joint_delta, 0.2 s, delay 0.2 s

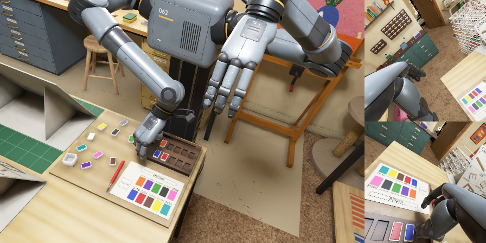R joints 100 19 -99 90 -115 77 -63, 480 95 62, -1 1 -100, 95 -31 -1, 22, tips 17 20 124, 26 73 125, 6 44 75, -13 40 66. L joints 67 84 -24 115 86 -96 46, 538 280 454, 0 0 -100, -100 0 0, 96, tips 17 13 122, 29 -106 123, 6 -107 125, -18 -107 121. Torso joints 679. Camera 949 338 742, -68 -21 -70, -42 90 14

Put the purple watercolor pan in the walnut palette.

R473587478455533515515501t500500500i500500500m500500500r500500501
